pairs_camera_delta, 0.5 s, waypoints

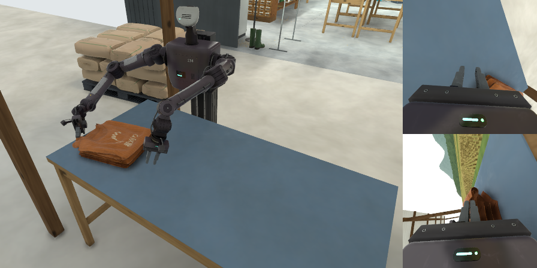R -682 14 1555, 27 68 -68, -4 72 70, 2. L -238 129 1334, -33 81 49, -93 -18 -32, 25. Base. Camera 962, -1 -82 -57

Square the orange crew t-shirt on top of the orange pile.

R: position x=+3 y=-3 z=+6 rotation rx=+0.1 ry=-1.9 rz=-1.4 grip=-2 | L: position x=+0 y=+0 z=+0 rotation rx=+0.0 ry=+0.0 rz=+0.1 | base forward=+0 left=+0 turn_left=+0.0
